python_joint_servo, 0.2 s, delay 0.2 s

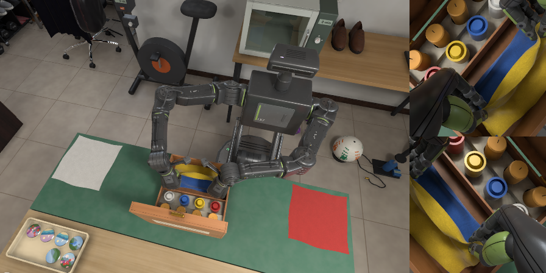R joints 115 59 -118 81 114 -84 -1, 452 -366 823, -59 -2 -81, 75 36 -55, 0, tips 15 38 124, 21 50 125, 4 46 125, -13 47 122, -27 49 109. L joints 94 -15 -84 52 95 -85 53, 440 -194 826, -58 -2 -81, -78 30 55, 0, tips 15 -33 124, 21 -48 125, 2 -47 125, -13 -47 122, -28 -49 110. Torso joints 228. Base. Camera 862 -153 1864, -53 -12 -84, -24 97 1
right.servo_j([2.005, 1.030, -2.053, 1.406, 1.993, -1.460, -0.010])
right.gripper.move(0.000)
right.move_thumb(0.015, 0.038, 0.124)
right.move_index(0.021, 0.050, 0.125)
right.move_middle(0.004, 0.046, 0.125)
right.move_ring(-0.013, 0.047, 0.122)
right.move_little(-0.027, 0.049, 0.109)
left.servo_j([1.641, -0.259, -1.473, 0.902, 1.653, -1.485, 0.930])
left.gripper.move(0.000)
left.move_thumb(0.015, -0.033, 0.124)
left.move_index(0.021, -0.048, 0.125)
left.move_middle(0.002, -0.047, 0.125)
left.move_ring(-0.013, -0.047, 0.122)
left.move_little(-0.028, -0.049, 0.110)
torso.move(0.228)
base.move(0.000, 0.000, 0.000)

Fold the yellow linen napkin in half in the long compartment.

right.servo_j([2.006, 1.030, -2.053, 1.407, 1.993, -1.460, -0.010])
right.gripper.move(0.023)
right.move_thumb(0.015, 0.027, 0.124)
right.move_index(0.021, 0.068, 0.126)
right.move_middle(0.005, 0.066, 0.124)
right.move_ring(-0.013, 0.061, 0.122)
right.move_little(-0.028, 0.064, 0.110)
left.servo_j([1.641, -0.258, -1.473, 0.903, 1.653, -1.485, 0.930])
left.gripper.move(0.021)
left.move_thumb(0.015, -0.029, 0.124)
left.move_index(0.020, -0.068, 0.126)
left.move_middle(0.004, -0.066, 0.125)
left.move_ring(-0.012, -0.062, 0.122)
left.move_little(-0.028, -0.064, 0.110)
